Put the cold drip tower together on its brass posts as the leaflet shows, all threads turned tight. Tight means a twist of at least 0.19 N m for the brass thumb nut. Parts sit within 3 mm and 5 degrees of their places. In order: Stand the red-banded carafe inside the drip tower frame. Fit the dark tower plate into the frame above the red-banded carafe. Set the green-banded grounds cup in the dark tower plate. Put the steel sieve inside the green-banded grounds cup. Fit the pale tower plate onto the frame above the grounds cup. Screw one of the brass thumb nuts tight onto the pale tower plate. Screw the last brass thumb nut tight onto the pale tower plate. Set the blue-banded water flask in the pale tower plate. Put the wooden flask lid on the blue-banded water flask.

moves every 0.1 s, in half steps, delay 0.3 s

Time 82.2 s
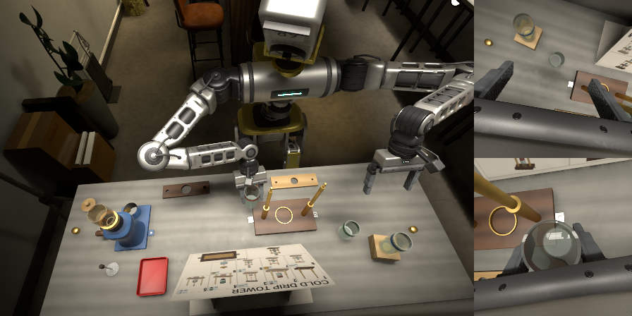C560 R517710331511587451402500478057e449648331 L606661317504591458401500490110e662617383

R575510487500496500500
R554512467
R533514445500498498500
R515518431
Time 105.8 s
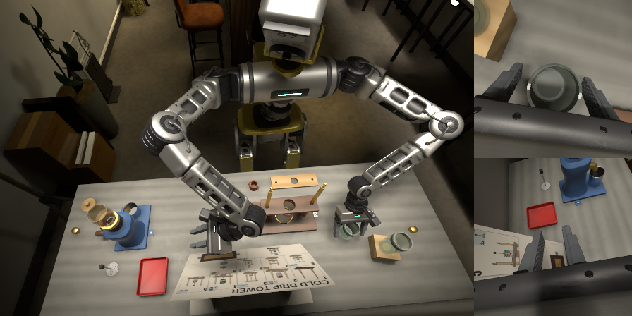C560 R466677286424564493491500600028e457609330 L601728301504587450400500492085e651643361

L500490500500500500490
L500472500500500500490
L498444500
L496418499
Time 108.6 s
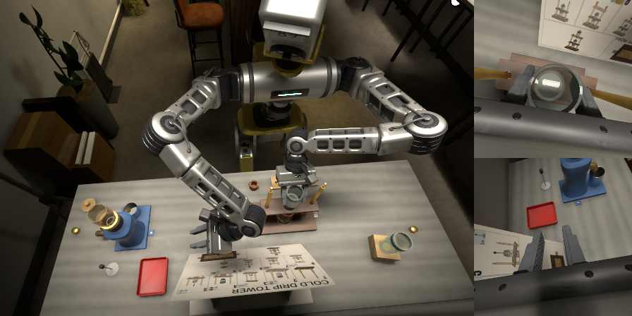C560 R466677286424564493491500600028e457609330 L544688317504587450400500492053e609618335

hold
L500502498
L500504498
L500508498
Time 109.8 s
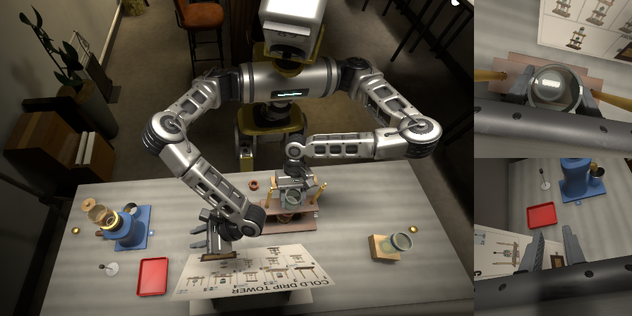C560 R466677286424564493491500600028e457609330 L544692317505587450400500492053e609621335

L500508500
L500508500
L500510500
hold
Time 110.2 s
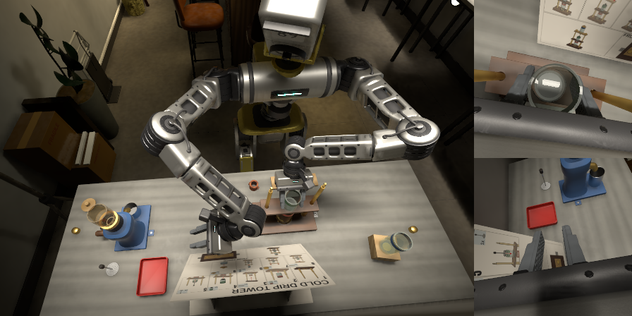C560 R466677286424564493491500600028e457609330 L544694317505587450400500492053e608622335

L500502502
hold
hold
hold
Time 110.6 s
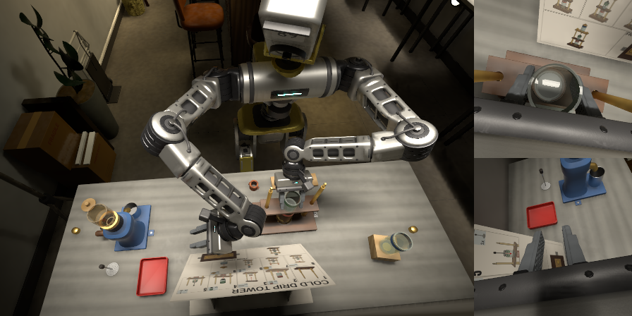C560 R466677286424564493491500600028e457609330 L544696317504586450400500492053e608623334

L500502500500500500521
hold
hold
hold
hold
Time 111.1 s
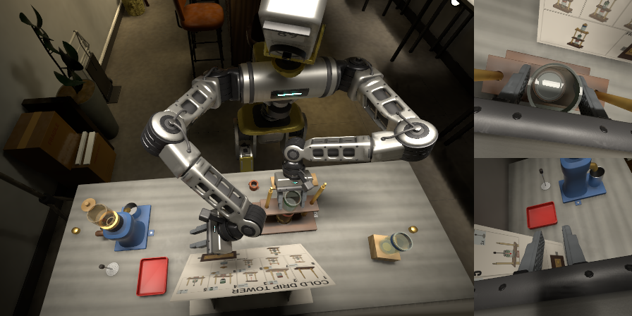C560 R466677286424564493491500600028e457609330 L544696317504586450400500492074e608623334

hold
R484504493500500500522 L500482508
R466508485 L499464521
R442516478 L498440535
R425522470 L498424546500498500500
R413526469e452534513 L503424551502492502500
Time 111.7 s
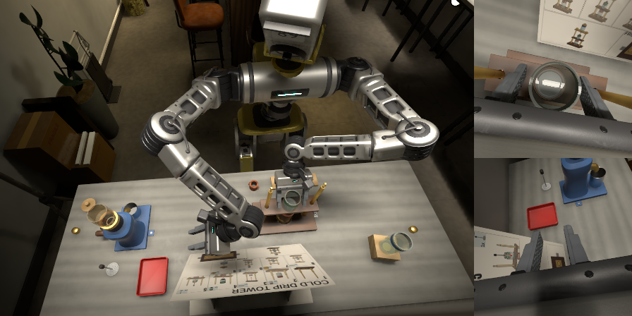C560 R462678285424564494492500600050e455609330 L544692319504586450400500492074e608621335

R407528470e446548514 L516432552505482505500
R403530471e447550518 L544444556509462510500
R405530472e453546521 L571456558514444515500
R406532476e461544519 L591472547517436519500
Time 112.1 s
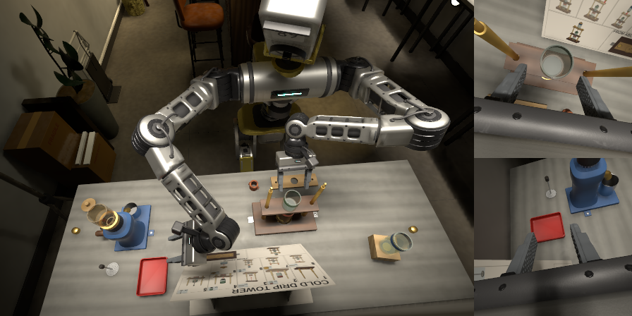C560 R444683278424564494492500600050e446616333 L545676330506587452401498485074e610611337

R405532479e471538515 L604488534517432519500
R403532481e476532514 L608510516517432519500
R404534485e478534513 L607530500517432521500
R405536489e480534513 L601548491519430520500
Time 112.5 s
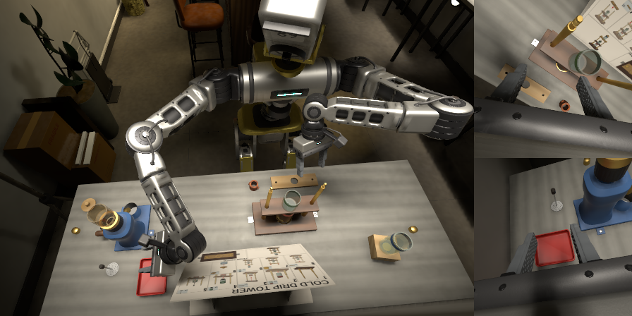C560 R422690273424564494492500600050e438626337 L563669340513593465418490443074e627610344

R406538495 L592560489519432518500
R412538500 L583570493517434519500
R421534504 L575576497515434519500
R442524505 L569576505514440515500
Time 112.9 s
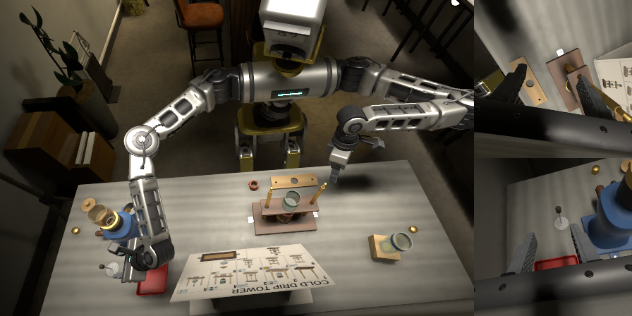C560 R401698271424564494492500600050e434633339 L585678339511598485459491409074e650621360

R464516506 L561570507511450514500
R484508504 L545554506506470509500
R496502501 L528536508503488503500
L513516503
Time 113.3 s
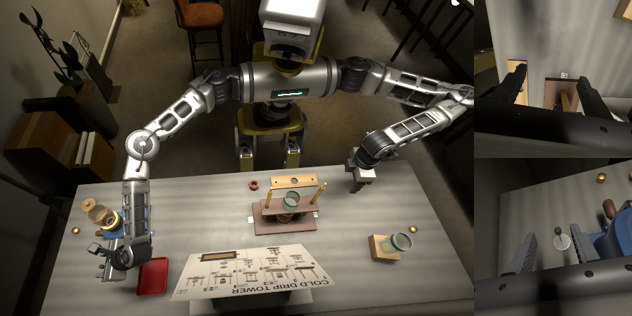C560 R388704272424564494492500600050e432637341 L600695339502600499503499400074e661631376

hold
R500500500 L500500500
hold
R498502500
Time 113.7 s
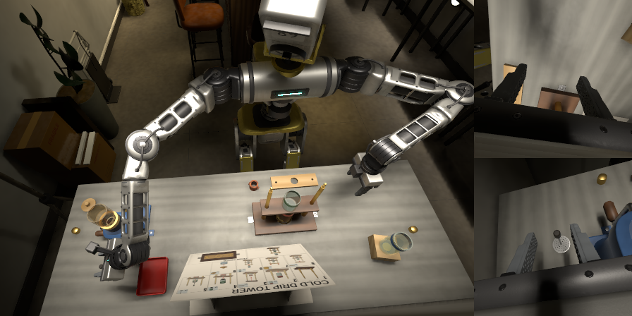C560 R387704272424564493491500600050e432637341 L604699340500600500509500400074e663633381

R494514499
R487528499
R484540500
R480546501
R482540500
R487530499
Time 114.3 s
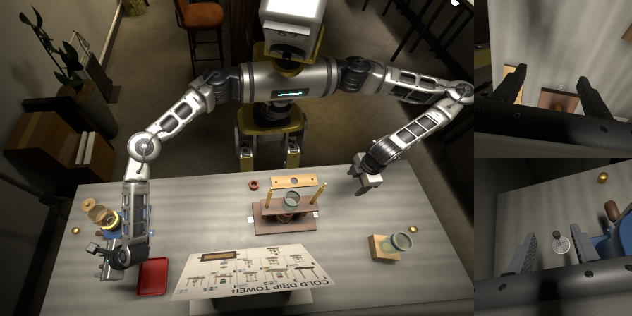C560 R385708272424564494492500600050e434641339 L604699340500600500509500400074e663633381

R489520498
R492516500
R496510501
hold
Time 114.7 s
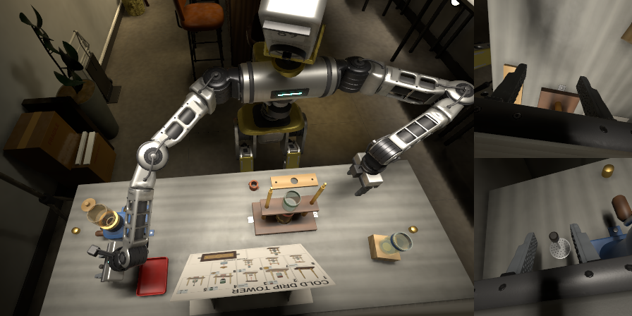C560 R382716272424564494492500600050e438647338 L604699340500600500509500400074e663633381

hold
R500500500500502500460
R500500500500502500460
R500500500500500500460
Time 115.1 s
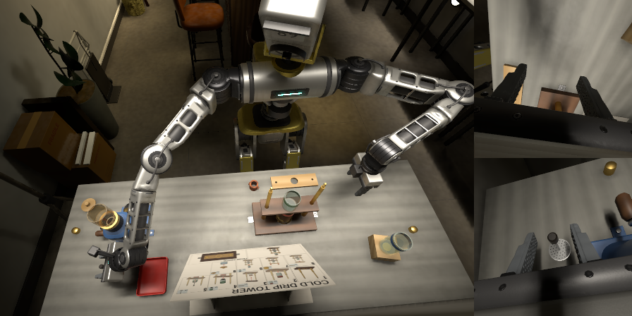C560 R381718272424564493491500600050e439648338 L604699340500600500509500400074e663633381

R500500500500500502483
hold
hold
R500496500
